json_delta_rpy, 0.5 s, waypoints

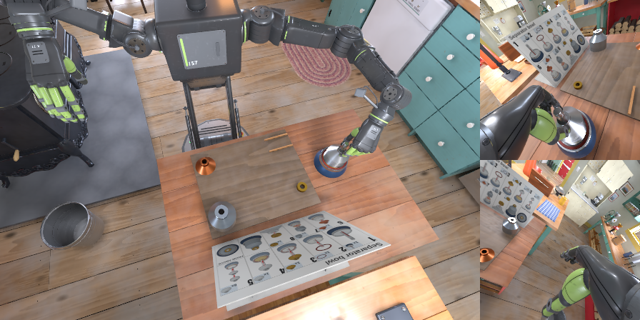R 368 -325 383, 0 0 -100, 100 0 0, 96, tips 15 -12 123, 21 106 124, 4 106 125, -13 107 122, -28 104 102. L 512 427 123, -13 -24 -96, -87 50 -1, 18, tips 15 -23 124, 15 -67 125, 7 -44 65, -10 -42 58, -22 -41 53. Base. Camera 825 -18 827, -43 10 -90, 19 98 1

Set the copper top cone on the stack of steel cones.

{"right": {"position": {"x": 0.5, "y": 0.7, "z": 0.1}}, "left": {"position": {"x": -1.2, "y": -15.0, "z": 40.0}, "rotation": {"roll": 0.0, "pitch": 0.2, "yaw": -1.8}, "grip": 0.34, "thumb": {"thumb_x": -0.1, "thumb_y": 9.1, "thumb_z": 0.1}, "index": {"index_x": -0.1, "index_y": -12.4, "index_z": 0.2}, "middle": {"middle_x": 0.0, "middle_y": 0.6, "middle_z": 7.5}, "ring": {"ring_x": 0.0, "ring_y": 2.9, "ring_z": 4.7}, "little": {"little_x": 1.2, "little_y": 1.2, "little_z": 5.4}}, "base": {"forward": 0.0, "left": 0.1, "turn_left": 0.0}}
